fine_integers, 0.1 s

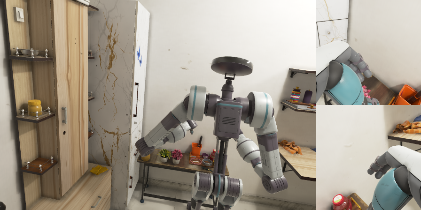R 570 -189 899, 60 34 -73, 55 -84 5, 104, tips 21 -4 153, 30 120 155, 6 120 155. L 550 203 924, 57 -36 -74, -53 -85 0, 50, tips 21 -23 153, 30 -93 154, 6 -94 154. Base. Camera -1258 239 1629, 96 15 -26, 17 -98 8
56993,-18908,89948,-26506,-8190,-10782,10410,2077,-445,15320,3021,11985,15507,567,12027,15473,55043,20300,92354,26502,-7573,10189,5032,2144,-2276,15302,2953,-9340,15443,607,-9357,15419,0,0,0

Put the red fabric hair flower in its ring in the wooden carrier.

55419,-19679,91984,-26540,-7772,-10243,10402,2084,-372,15322,2963,12009,15487,565,12012,15472,55040,20307,92287,26514,-7568,10172,4993,2179,-2321,15307,2950,-9280,15441,611,-9296,15416,4,4,4
